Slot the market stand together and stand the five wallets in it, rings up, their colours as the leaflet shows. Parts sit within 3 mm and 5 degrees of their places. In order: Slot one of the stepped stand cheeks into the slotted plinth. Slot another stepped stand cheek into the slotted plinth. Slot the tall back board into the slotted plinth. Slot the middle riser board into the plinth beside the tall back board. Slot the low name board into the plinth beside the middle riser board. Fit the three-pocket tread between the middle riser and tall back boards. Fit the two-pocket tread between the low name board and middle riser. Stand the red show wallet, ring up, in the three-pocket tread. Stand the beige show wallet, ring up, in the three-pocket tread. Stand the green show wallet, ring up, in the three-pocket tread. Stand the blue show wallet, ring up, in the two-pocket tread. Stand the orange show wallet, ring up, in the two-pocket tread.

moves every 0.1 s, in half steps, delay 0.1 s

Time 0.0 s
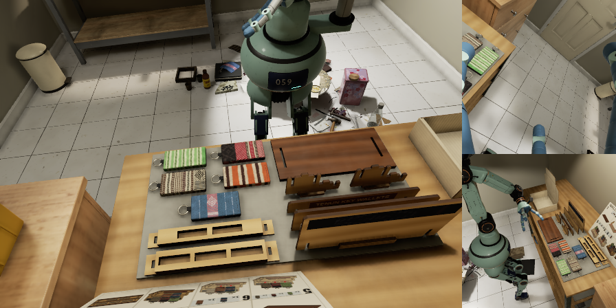C550 R499570412411542482476490596142t500418647i571541647m429541647e538487488

hold
B502498501
B506492503
B512484507
B518476510
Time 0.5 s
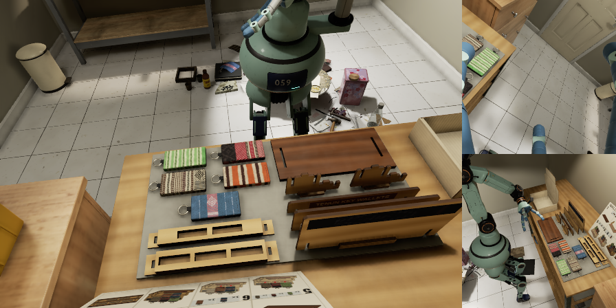C550 R499569411411542482475490596142t500418647i571541647m429541647e537487487

B522471511
B524470512
B523471512
B521474511
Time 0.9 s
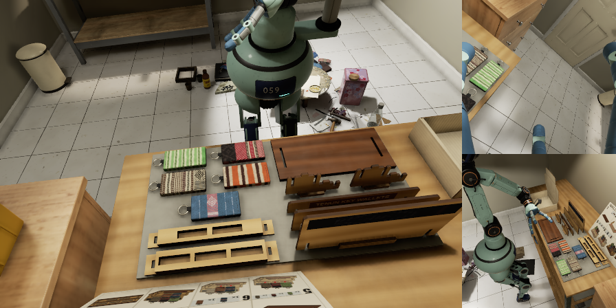C550 R488570398412542478472490595142t500418647i571541647m429541647e525487477

B518478509
B512484506
B505492503
hold
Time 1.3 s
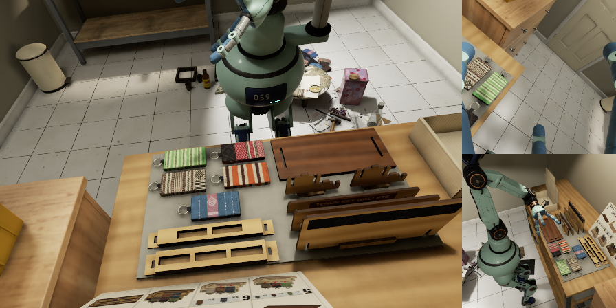C550 R481570389413542476469489595142t500418647i571541647m429541647e515487469

hold
hold
hold
hold
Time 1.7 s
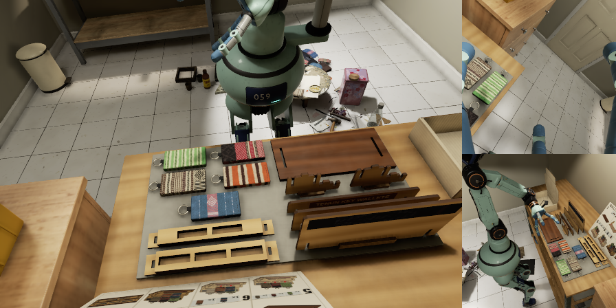C550 R482570390412542476469490595142t500418647i571541647m429541647e515487469

hold
hold
hold
R506506495493506494500t500502500i498499500m502499500
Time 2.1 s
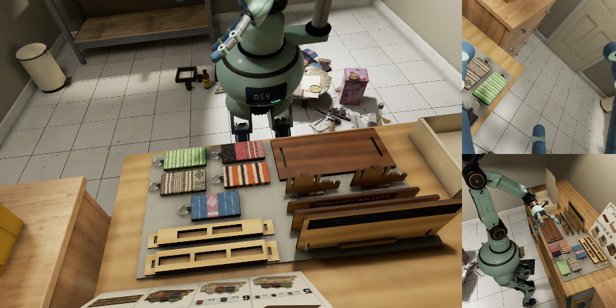C550 R481570390412542476469490595142t500418647i571541647m429541647e515487468

R515512489483512488500t500512500i490494500m510494500
R524518480473520480500i490494500m510494500
R532524474464526475500t500510499i491495499m509495499
R539528471458532471500t500507499i491495499m509495499
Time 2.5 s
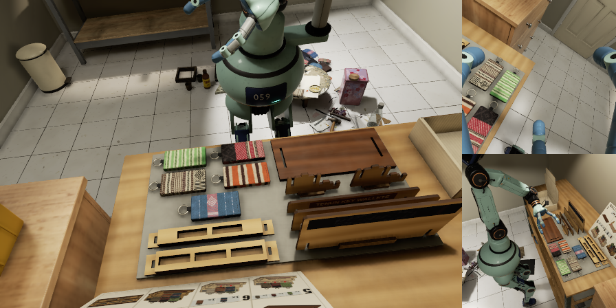C550 R485573387415549479481508598125t500429647i561535647m439535647e516487465

R542530472458534471500t500506500i490495500m510495500
R546530470460536470500t500506500i489494500m511494500
R547528469460538470500t500506500i489494500m511494500
R548526471461540472500t500507500i490494500m510494500
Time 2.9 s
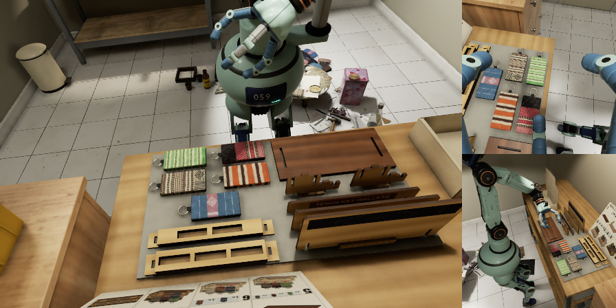C550 R494579382421559484508536593106t500436647i551530647m449530647e519488456

R552526469461542472500t500508500i490494500m510494500
R554526468462544471500t500508500i490494500m510494500
R555526470465544472500t500509500i490494500m510494500
R557524471465546472500t500509500i490494500m510494500
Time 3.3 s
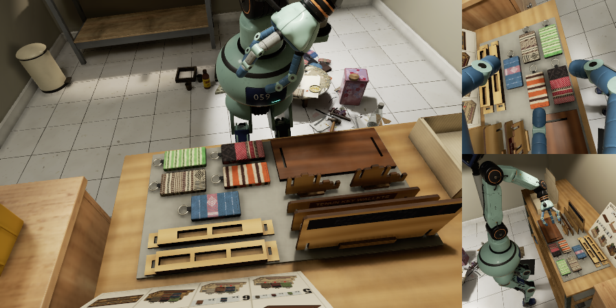C550 R507586374432572489549556566077t500447646i538522647m462522647e522490448

R559524470468546473500t500511500i496497500m504497500
R560524472469548475500t500512500i496497500m504497500
R560522472471550476500t500512500i497498500m503498500
R563520471470552474500t500502500i494497499m506497499
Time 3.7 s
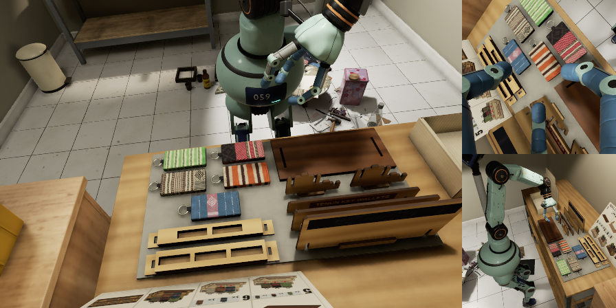C550 R521591368443582493578556527058t500460647i531517647m469517647e526492441

R564520472473550475500t500510497i483491494m517491494
R565520474476552476500t500504499i496498499m504498499
R566520472477554475500t500511498i491495497m509495497
R568522471478554477500t500499502i509505503m491505503
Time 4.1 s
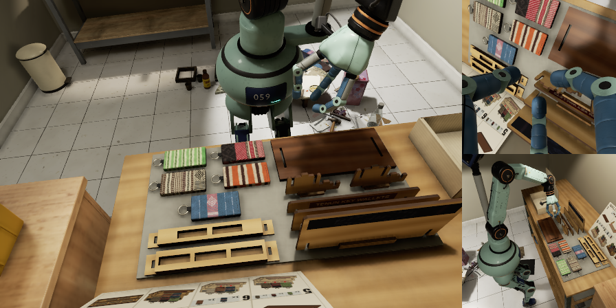C550 R536596362457590496589542482036t500469645i521512644m479512644e530495434

R567522473481556478500
R568522475483556477500
R570522474485558476500
R571526473487558477500t500499500
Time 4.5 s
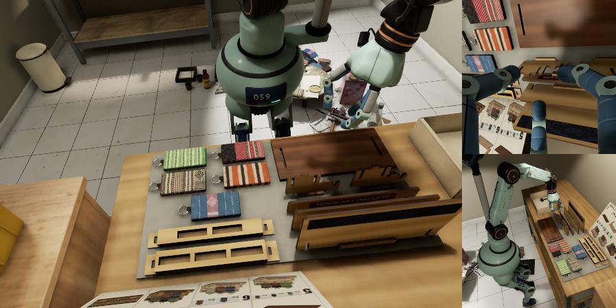C550 R550601357469595498580525445047t500468647i527516646m473516646e534499427

R572528475488558479500
R572532475490558478500
R570536476492558477500
R569542477493556479500
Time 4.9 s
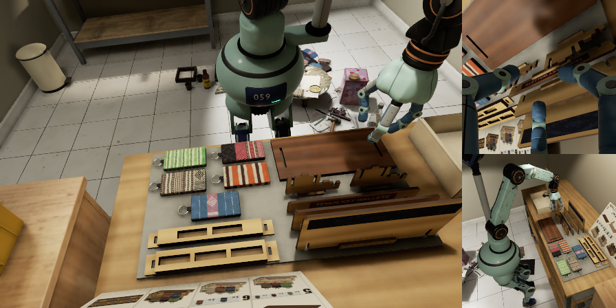C550 R568608351486599500545506411050t500467647i528516646m472516646e539504420

R565546479495554480500
R550540484498540486500
R533532489499526489500
R515516495499514494500
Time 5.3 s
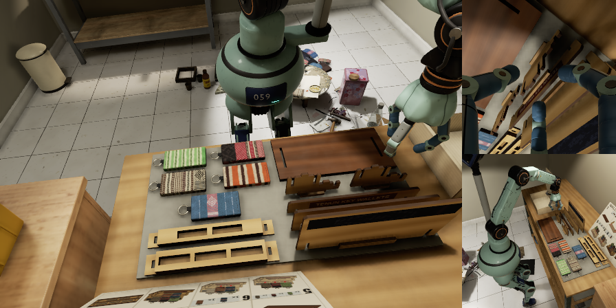C550 R581617347498600500511501401050t500467647i528516646m472516646e544511413

hold
hold
R490510493t500505500i496498500m504498500
R483520488
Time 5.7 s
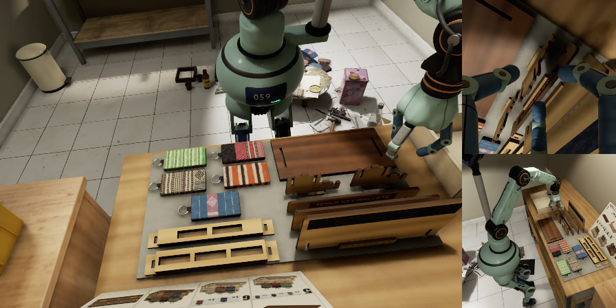C550 R582618347500600500507500400050t500467647i528516646m472516646e545512412

R480526485499498498500t500505500i496498500m504498500
R481528487t500505500i496498500m504498500
R487534491t500505500i496498500m504498500
R493542494t500505500i496498500m504497500
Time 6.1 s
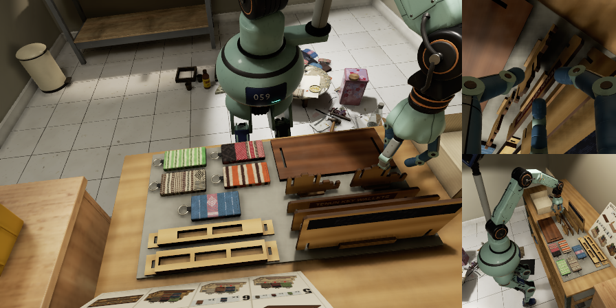C550 R578624344501600500508500400039t500473647i524514646m476514646e544514409

R497548497t500505500i496497500m504497500
R498554501t500505500i496497500m504497500
R501554502t500505500i496497500m504498500
R501552502t500505500i496498500m504498500
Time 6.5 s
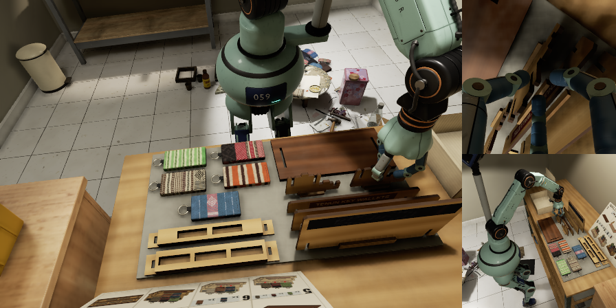C550 R577636343501600500508500400026t500480647i519511647m481511647e545518405

R500540500t500505500i496498500m504498500
R500528500t500505500i496498500m504498500
R500516500t500505500i496498500m504498500
Rt500505500i496498500m504497500
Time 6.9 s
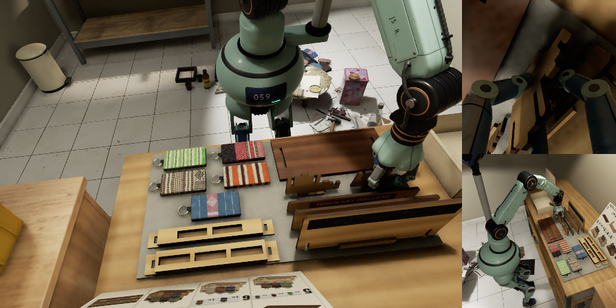C550 R577644343501600500508500400015t500486647i515508647m486508647e547523402

Rt500500499i496497500m504497500
Ri495497500m505497500
Rt500500499m500500499
Ri495497500
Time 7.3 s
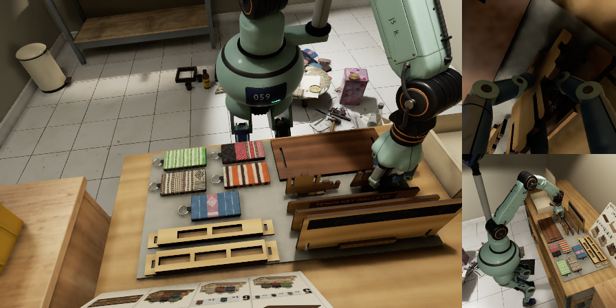C550 R577644343501600500508500400009t500486647i510506647m490506647e547523401

Rt500501500i495496500
Ri495496499
Rt500511495i487492491m512493494
Rt500521488i477486480m524486484
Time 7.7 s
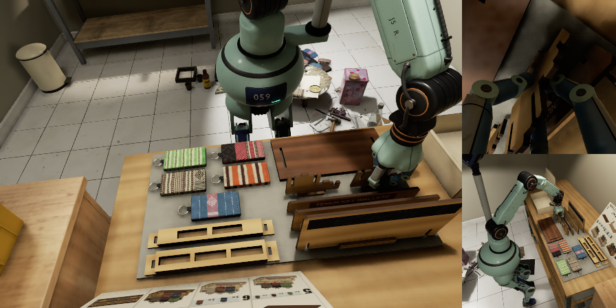C550 R577644343501600500508500400008t500486647i506505648m488507646e547523401

Rt500527482i471481470m530482475
Ri473482472
Rt500526483i472482473
R500496500
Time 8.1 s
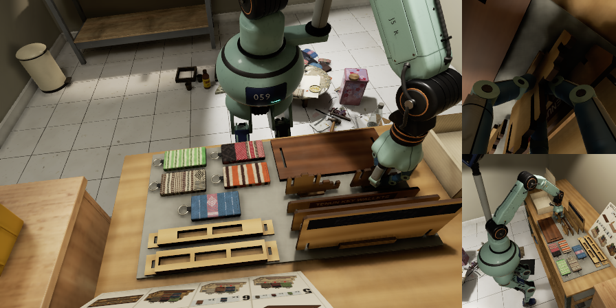C550 R577644343501600500508500400000t500488646i503504645m493504644e547523401

R500482500500498500500
R502468504500490500500
R508462523499468498500
R513466542498444496500i473482473
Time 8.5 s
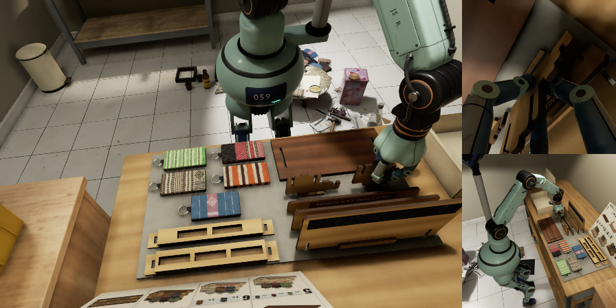C550 R578639344501600500515500401000t500488646i503504645m493504644e546521403

R515476551497430495500
R515486552497424495500
R516494550496424495500
R516498548495422494500
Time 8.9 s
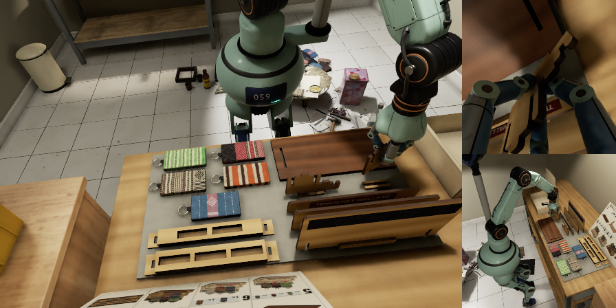C550 R581634355505600499563496422000t500488646i503504645m493504644e545513410

R516500548495422494500
R516504548494424496500
R516510548494428496500
R516516548493434494500
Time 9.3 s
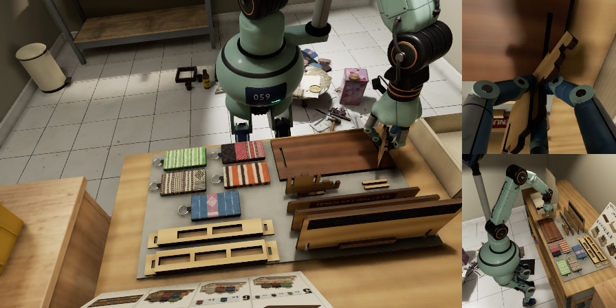C550 R585635366510600498595490471000t500488646i503504645m493504644e545509416

R513520538494446496500
R506522523497464497500
R503516512499480498500
hold
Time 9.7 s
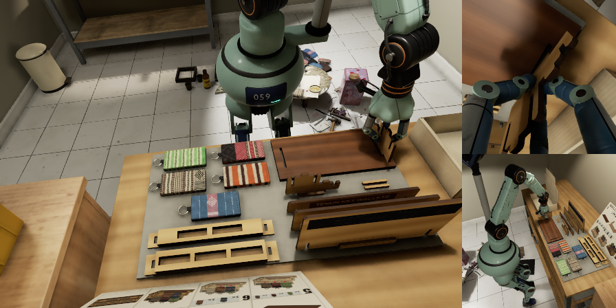C550 R587639373513599499599487505000t500488646i503504645m493504644e546508417

hold
R500500500
R501504502499498498500
R500508504499494494500
R500508504
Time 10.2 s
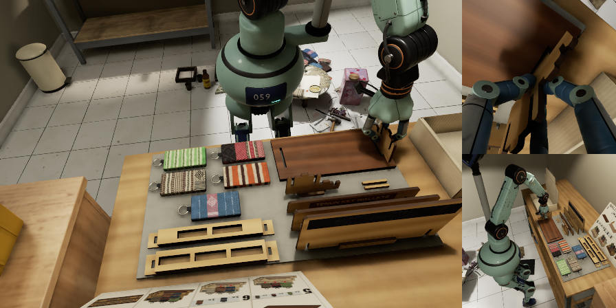C550 R587640374514599499599486508000t500488646i503504645m493504644e546509417

R499508503499498498500
R498506501
R496504500
R496504500
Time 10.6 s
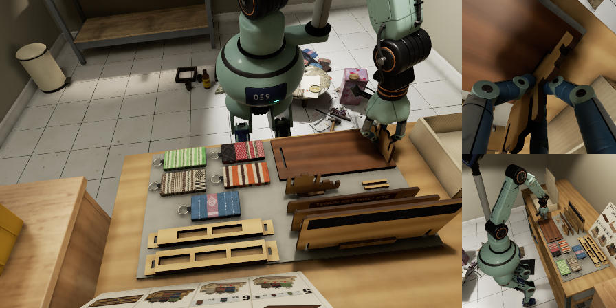C550 R587641374516599499598484511000t500488646i503504645m493504644e546509416

R493504499m527484477
R496504500501500502500
R500504500500500509500
R503504501499500512500
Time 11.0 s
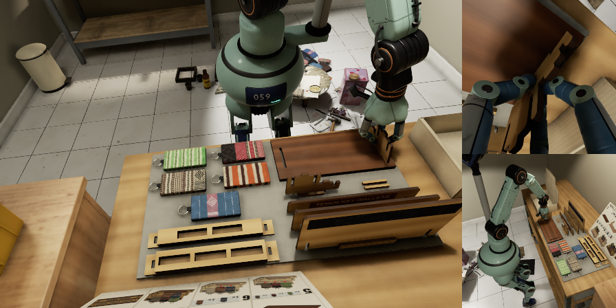C550 R586642374516599499598484511000t500488646i503504645m493504644e546509416

R503506503499500512500
R503504501499500512500
R503504501500500509500
R504504500499500507500
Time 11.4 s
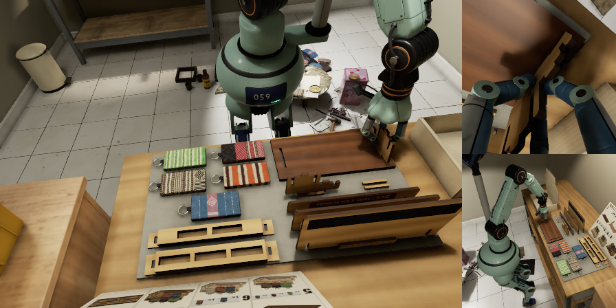C550 R587642375508600498599493511000t500488646i503504645m493504644e549510417

R504506500499500507500
R504508498501500506500
R504508498501500506500
R504506498
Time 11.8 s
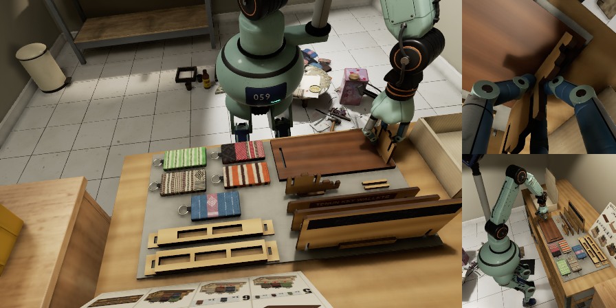C550 R587643375502600498599498511000t500488646i503504645m493504644e551511416

R502504499
R500504500
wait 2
Rt500513493i485490488m515491490
R503504501t500501500i499500500m501500500
Rt500498500i502501500m498501500
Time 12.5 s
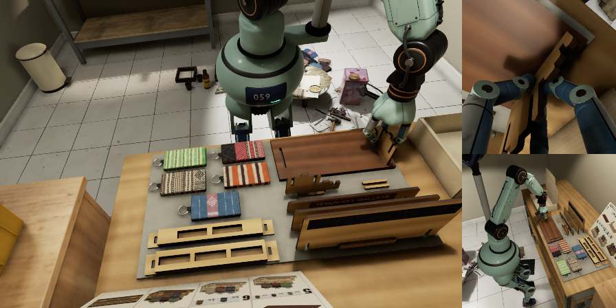C550 R588644374501600498599500511000t500488646i503504645m493504644e552512416

R503504501t500496500i503502500m497502500
Rt500490499i512506499m491505500
Rt500489500i513506501m491505502
Rt500493500i512505501m492504502
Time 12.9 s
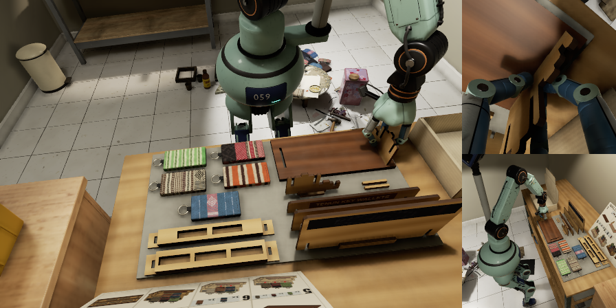C550 R588645375501600498599499511011t500483646i508507645m489507644e552512416

Rt500499500m495502501
Rm497501501
Rt500501500
hold
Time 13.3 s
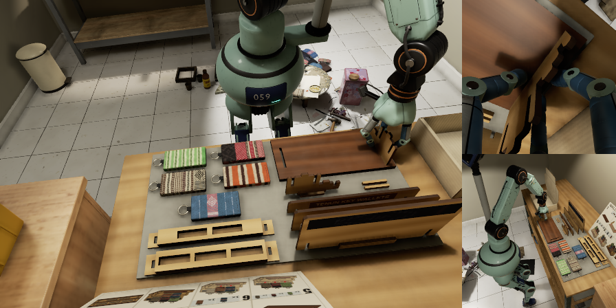C550 R588645375501600498599499511029t500476646i519512646m481511646e552512416

Rm499501500
hold
hold
hold
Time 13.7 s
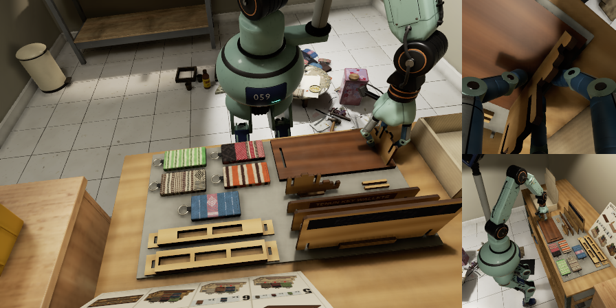C550 R588645375501600498599499511030t500477646i519512646m480511646e552512416

hold
hold
hold
hold
R500484500t500494500i506503500m495503500
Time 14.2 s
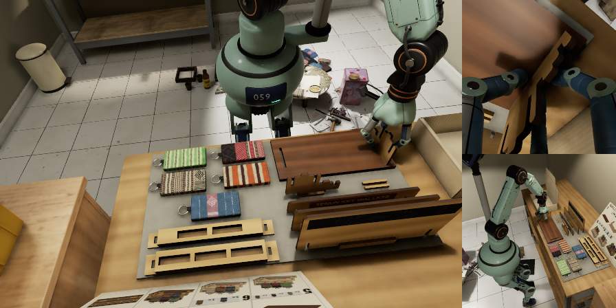C550 R588645375501600498599499511030t500477646i519512646m480512646e552512416

R500468500
R500458500
R500452500
R500448500500502500500
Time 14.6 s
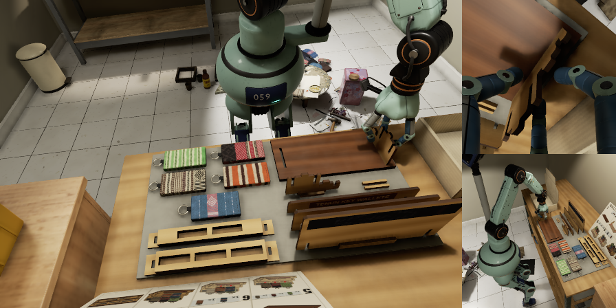C550 R588639375501600498599499511041t500471646i524514646m476514646e550509418

R495446498500506500500
R474444481500524500500
R449446466502544499500
R432460454502558499500
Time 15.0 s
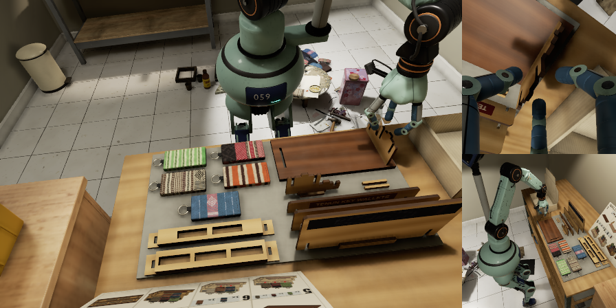C550 R586627373501600497600499503042t500471646i525515646m475515646e545504423

R423476448502568499500
R424490449503572501500
R426494450503572501500
R429500451500572500500
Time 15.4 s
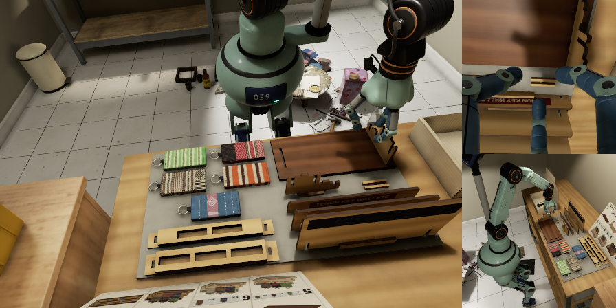C550 R570620362501600499589499455042t500471646i525515646m475515646e537502422

R429504451500572500500
R427506452501572502500
R423510448501572502500
R423518448500566500500
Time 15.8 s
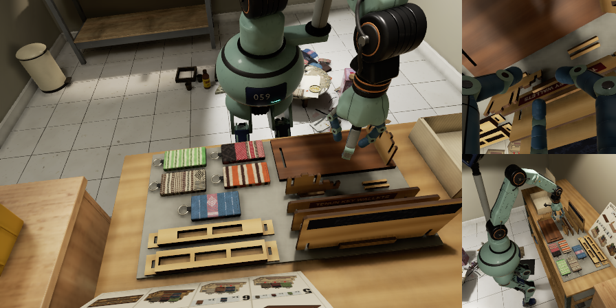C550 R554621351500600499551499414042t500471646i525515646m475515646e532504417

R427522452500556500500
R446524465500538500500
R470524479498522501500
R487514491498510501500
